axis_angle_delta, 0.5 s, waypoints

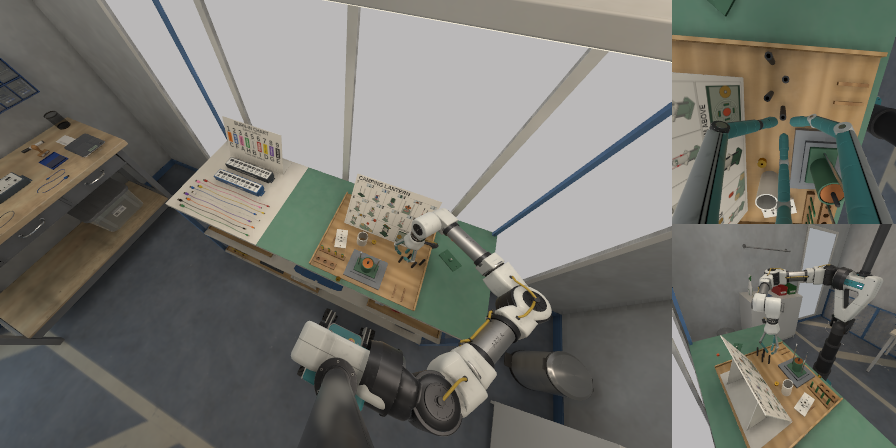R 523 -112 119, -1 1 -100, -90 44 1, 22, tips 0 -18 199, 15 8 199, -15 8 200. Base. Camera 37 19 1135, 43 20 -88, 42 -91 -1

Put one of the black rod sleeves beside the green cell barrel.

position: 0.1 -0.3 -4.3; rotation: -0.34 0.00 -0.94 1.1; gripper: 2.1; thumb: 0.0 0.0 0.0; index: 0.0 0.0 0.0; middle: 0.1 0.0 0.0
base: 0.0 0.0 0.0
